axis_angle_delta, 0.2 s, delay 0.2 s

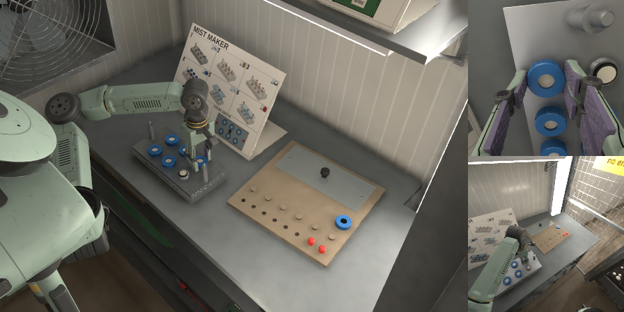R 650 55 63, 0 0 -100, -100 10 0, 42. Camera 33 -721 1074, 49 50 -71, 71 -70 0

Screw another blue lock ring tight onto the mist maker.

position: 0.0 0.0 0.1; rotation: 0.00 0.00 -1.00 27.5; gripper: 3.5
